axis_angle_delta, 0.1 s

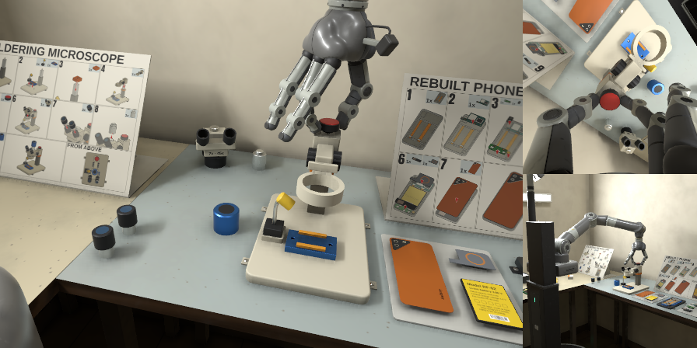R 634 -257 207, 0 1 -100, -62 79 0, 35, tips 0 -30 176, 30 106 172, 0 28 179, -30 98 176. Base. Camera 33 -235 407, 87 13 -47, 18 -98 5

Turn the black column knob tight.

position: -0.1 -0.1 0.0; rotation: 0.00 0.00 1.00 24.7; gripper: 4.2; thumb: 0.0 -0.5 0.0; index: 0.0 0.3 -0.1; middle: 0.0 0.5 0.0; ring: 0.0 0.4 -0.2
base: 0.0 0.0 0.0
